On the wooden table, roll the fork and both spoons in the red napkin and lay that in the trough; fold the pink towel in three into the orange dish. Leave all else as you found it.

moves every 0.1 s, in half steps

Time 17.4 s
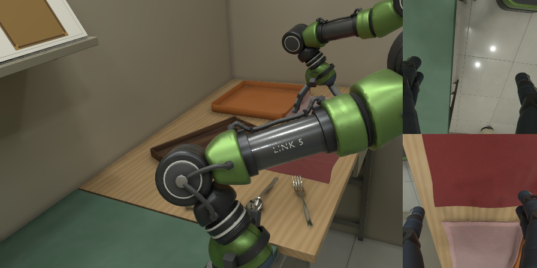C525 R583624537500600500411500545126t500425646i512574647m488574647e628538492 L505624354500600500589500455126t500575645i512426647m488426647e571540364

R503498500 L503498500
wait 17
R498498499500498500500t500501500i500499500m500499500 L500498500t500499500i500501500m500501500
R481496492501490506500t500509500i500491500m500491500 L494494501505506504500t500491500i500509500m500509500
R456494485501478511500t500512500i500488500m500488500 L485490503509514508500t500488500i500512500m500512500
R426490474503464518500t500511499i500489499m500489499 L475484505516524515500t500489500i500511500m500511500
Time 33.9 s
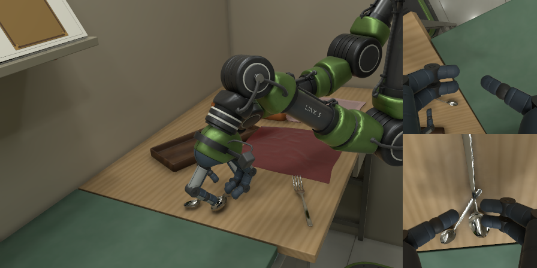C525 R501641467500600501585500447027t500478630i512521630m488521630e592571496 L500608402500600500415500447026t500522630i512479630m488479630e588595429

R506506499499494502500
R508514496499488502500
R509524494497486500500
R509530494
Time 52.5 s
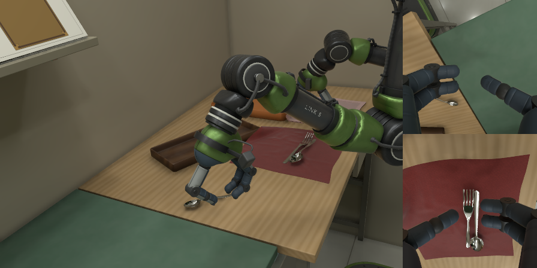C525 R577629539500600500586500448027t500477630i512521631m488521630e676591523 L500608403500600500415500447026t500522630i512479630m488479630e588595429

Rt500498502i500502502m500502502
Rt500486511i500513511m500513511
Rt500468517i500532517m500532517
Rt500457513i500540514m500540514
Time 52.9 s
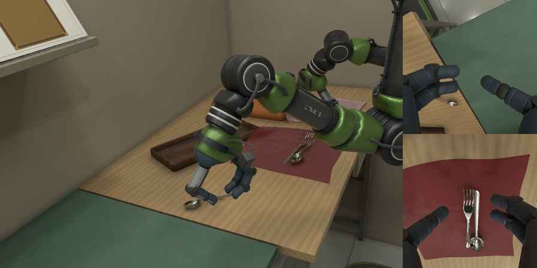C525 R577629539500600500586500448057t500462641i512536642m488536642e676591523 L500608403500600500415500447026t500522630i512479630m488479630e588595429

Rt500464504i500534505m500534505
Rt500480499
Rt500491498i500512498m500512498
hold
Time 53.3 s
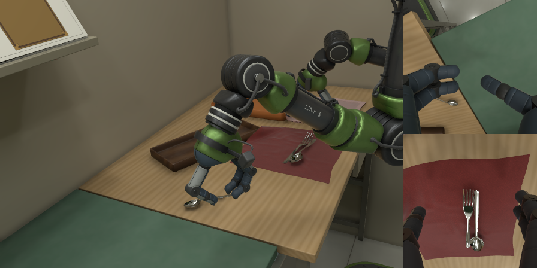C525 R576629539500600500586500448126t500426645i512572647m488572647e676591523 L500608403500600500415500447026t500522630i512479630m488479630e588595429

Rt500498500i500504499m500504499
R507496505500502500500t500509500i500491500m500491500 L500504510503496500500
R513492512500504500500t500513500i500488500m500488500 L496512526507490497500
R521484522500508500500i500489500m500489500 L488524551512480494500
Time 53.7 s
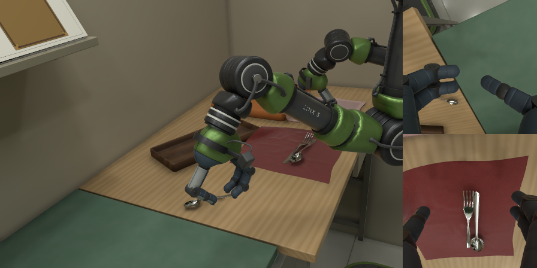C525 R577628540500600500585500447111t500436646i512563647m488564647e676591523 L500609405501600502417502445026t500522630i512479630m488479630e588595429

R531478532500510500500t500511499i500490499m500489499 L484534574516470492500
R537472541498512499500t500512500i500490500m500489500 L480542594520462490500
R542468547500514500500t500512500i500489500m500489500 L478548607520456490500
R544464551500516500500t500512500i500489500m500488500 L477550611517452490500
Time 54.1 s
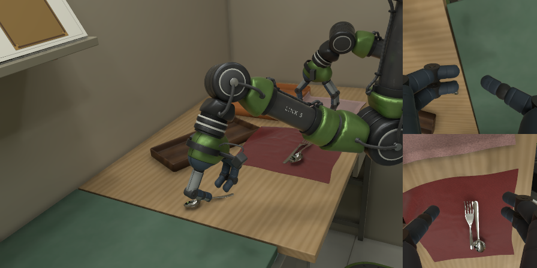C525 R583624547500600500581500441085t500449645i512551647m488551647e678590519 L496617420505599513431513429026t500522630i512479630m488479630e584595429

R546462553500516500500t500512500i500489500m500488500 L477550614511448491500
R549462552500518500500t500512500i500489500m500488500 L479548615506444495500
R547462551500520500500t500512500i500488500m500488500 L481548616502440497500
R540470544500518500500t500512500i500488500m500488500 L482548618496438502500
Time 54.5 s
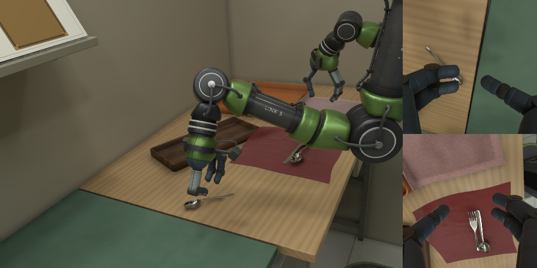C525 R590618554500600499575500434060t500462645i512539647m488538647e679589513 L493624437504598518453518413026t500522630i512479630m488479630e579594432

R526480529500512500500t500512500i500488500m500488500 L487550618490436507500
R514490515501506498500t500505500i500488500m500494500 L488552609485436511500
Rt500505500i500494500m500495500 L494556591483436513500
Rt500502500i500499500m500499500 L495558565487444511500
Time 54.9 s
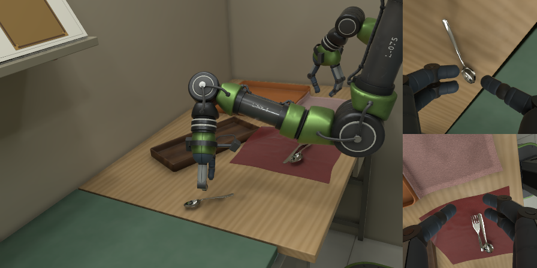C525 R593616558500600500572500430038t500472646i512526647m488528647e678589511 L490633456494599510487510401026t500522630i512479630m488479630e574593437

Rt500506499i500498499m500496499 L499556536495456507500
Rt500502500i500498500m500497500 L501544516500472503500
Rt500503499i500496499m500497499
Rt500499500i500499500m500499500 L503510500
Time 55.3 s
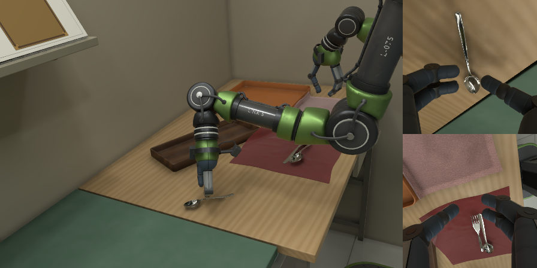C525 R593616558500600500572500430031t500476645i512524646m488524646e678589511 L490641460490599506507507401026t500522630i512479630m488479630e573593439

L501502498500498500500
hold
hold
L500508500500494500500
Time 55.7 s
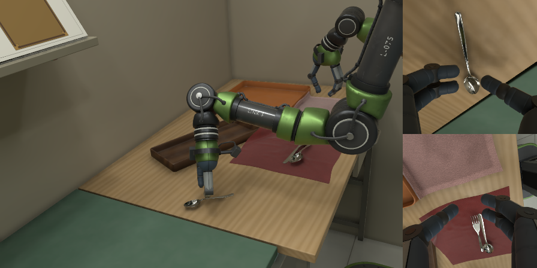C525 R593616558500600500572500430032t500475645i512524646m488524646e678589511 L490641460490599506508507401026t500522630i512479630m488479630e572593439

L500518497503488500500
L500528497503484500500
L501532498503482500500
L500532500501482498500
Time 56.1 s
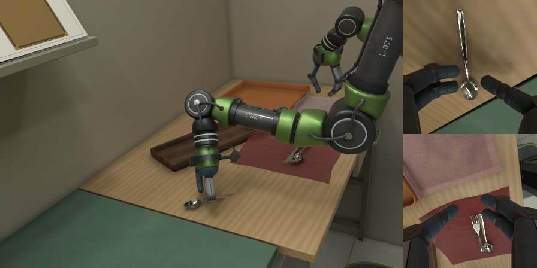C525 R593616558500600500572500430032t500475645i512524646m488524646e678589511 L489646460490599506517508402026t500522630i512479630m488479630e571593439

L501530498501484498500
hold
L503510500
L503502500
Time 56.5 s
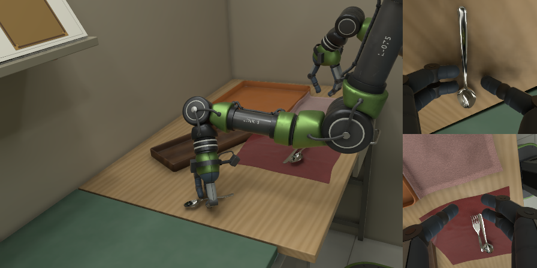C525 R593616558500600500572500430032t500475645i512524646m488524646e678589511 L489649460490599506522508403026t500522630i512479630m488479630e570592439

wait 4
L498498499
hold
hold
hold
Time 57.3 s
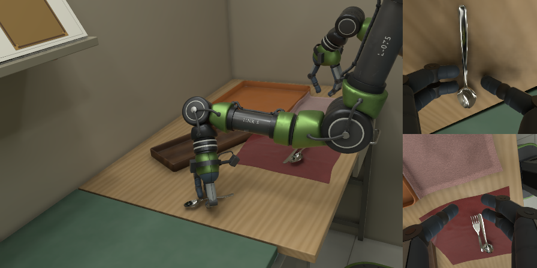C525 R593616558500600500572500430032t500475645i512524646m488524646e678589511 L489649460490599506522508403026t500522630i512479630m488479630e570592439

L501502498
Lt500495500i500504500m500504500
Li500505500m500505500
L502500501t500495500i500505500m500505500
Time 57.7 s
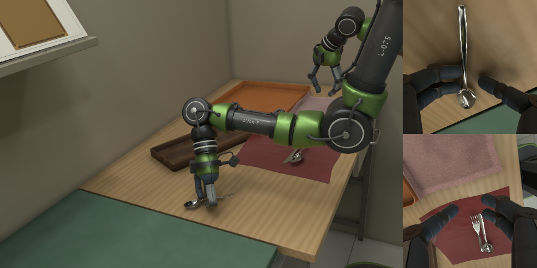C525 R593616558500600500572500430032t500475645i512524646m488524646e678589511 L489650460490599506522508403018t500518630i512482631m488482631e570592439

Lt500495500i500505500m500505500
Lt500495500i500505500m500505500
Lt500495500i500505500m500505500
Lt500495500i500505500m500505500
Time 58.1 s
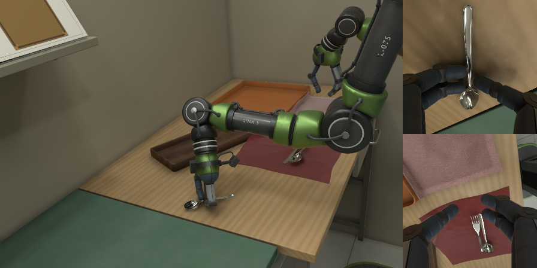C525 R593616558500600500572500430032t500475645i512524646m488524646e678589511 L489650460490599506522508403007t500512630i512488631m488488631e570592440

Lt500495500i500505500m500505500
Lt500495500i500505500m500505500
Lt500500499i500499500m500505500
Lt500497497i500502498m500502498
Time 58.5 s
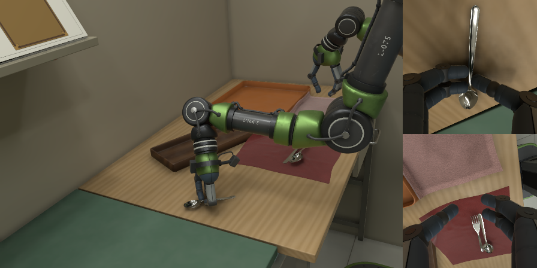C525 R593616558500600500572500430032t500475645i512524646m488524646e678589511 L489650460490599506522508403002t500510630i512490631m488492631e570592440

L501500498t500494495i500505497m500503497
Lt500491494i500507496m500504496
hold
L501494498500502500500t500493496m500505497
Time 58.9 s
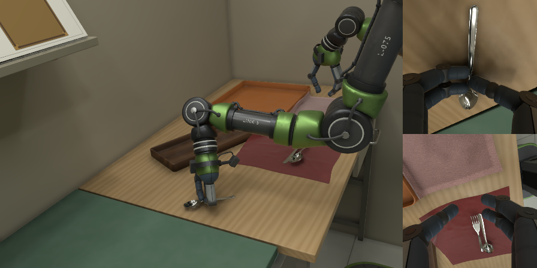C525 R593616558500600500572500430032t500475645i512524646m488524646e678589511 L489650460490599506522508403000t500507627i512491630m488492630e570592440

L501478498499510502500t500495498
L503456500499522502500t500499501i500504498m500503498
L504434501498534503500t500500501i500501500m500501500
L510424507496544502500t500499500i500502500m500502499
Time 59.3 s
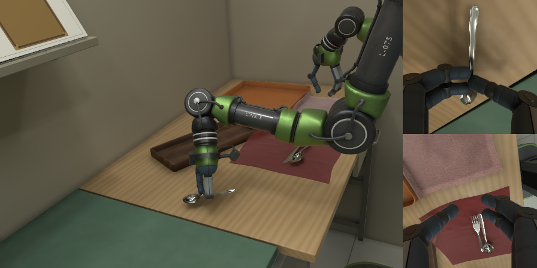C525 R593616558500600500572500430032t500475645i512524646m488524646e678589511 L489643460490599507509508401000t500507628i512493630m488493629e572593439

L528432520493554503500i500501500m500501500
L548448537493562503500
L569470555492568501500
L581486565492572501500
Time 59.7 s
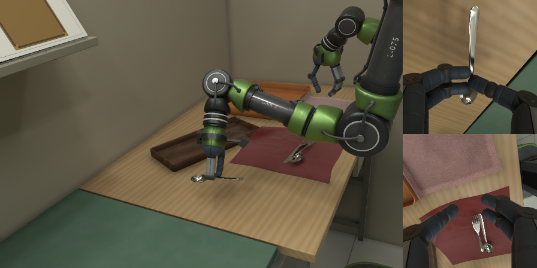C525 R593616558500600500572500430032t500475645i512524646m488524646e678589511 L495635465491599506479504402000t500507628i512493630m488493630e578594438

L588496573492572501500i500502499
L590500574493572500500
L591500575494572501500
L592500574494574498500
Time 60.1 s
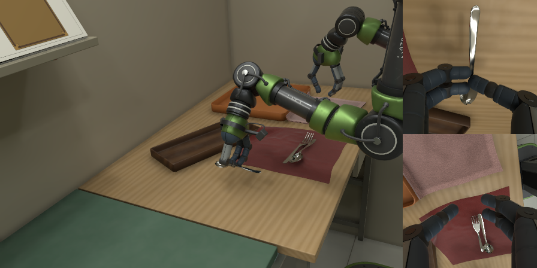C525 R593616558500600500572500430032t500475645i512524646m488524646e678589511 L510634477493600504442499419000t500507628i512493630m488493630e588595434

L592502574496574499500
L591500572494574498500
L591500572496572499500
L591500572496572499500
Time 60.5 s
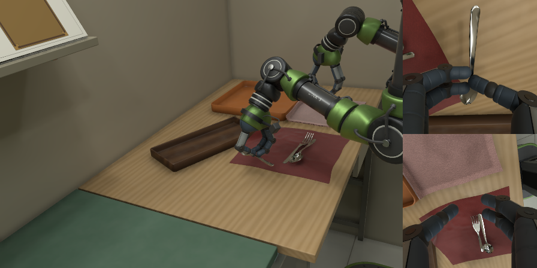C525 R593616558500600500572500430032t500475645i512524646m488524646e678589511 L527635491495600503411497455000t500507628i512493630m488493630e593595429

L591502572497572498500
L591502575497574498500
L591502575497574498500
L591500575497574498500
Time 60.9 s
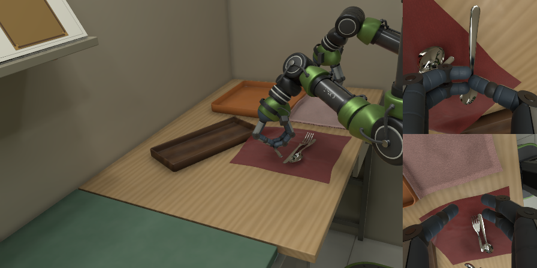C525 R593616558500600500572500430032t500475645i512524646m488524646e678589511 L542635504497600502400497496000t500507628i512493630m488493630e594595426

L591500572498572496500
L590500574498572496500
L586502572498570496500
L581504568498566496500
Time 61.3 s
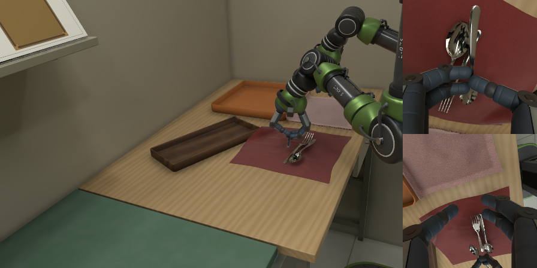C525 R593616558500600500572500430032t500475645i512524646m488524646e678589511 L555635515498600501405498531000t500507628i512493630m488493630e593595426

L568514556498556496500
L553524543500544497500
L536536526500528497500
L521542515501516498500
